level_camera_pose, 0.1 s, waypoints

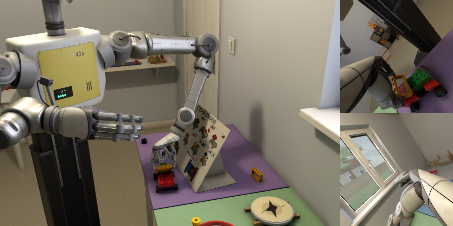R -116 323 721, 85 25 47, 52 -17 -84, 104, tips 9 -10 133, 25 112 135, 7 113 135, -11 113 131. L -54 780 1223, 4 94 -34, 98 3 21, 39, tips 12 -12 134, 14 -84 135, 7 -48 68, -11 -46 60. Base. Camera 879, -1 40 92, 100 4 0
R471581430585525547552483416104t500500500i500500500m500500500r500500500 L486695556504594466598503521039t500500500i500500500m500500500r500500500 B500500500

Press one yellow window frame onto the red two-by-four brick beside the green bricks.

L486695556504594466598503521024t514457490i507539488r500501501
